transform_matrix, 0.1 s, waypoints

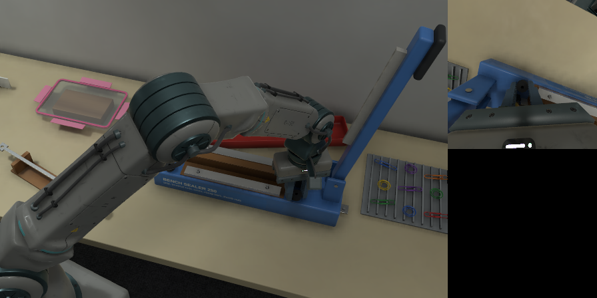R 523 -325 72, 0 -1 -100, -61 79 -1, 24. Base. Camera -138 -466 951, 60 29 -75, 45 -89 2
matrix: -0.790 -0.614 0.002 0.523 -0.614 0.789 -0.014 -0.325 0.007 -0.012 -1.000 0.072; gripper: 0.024
base: 0.000 0.000 0.000

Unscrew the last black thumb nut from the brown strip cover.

matrix: -0.788 -0.615 0.002 0.523 -0.615 0.788 -0.014 -0.325 0.007 -0.012 -1.000 0.072; gripper: 0.031
base: 0.000 0.000 0.001
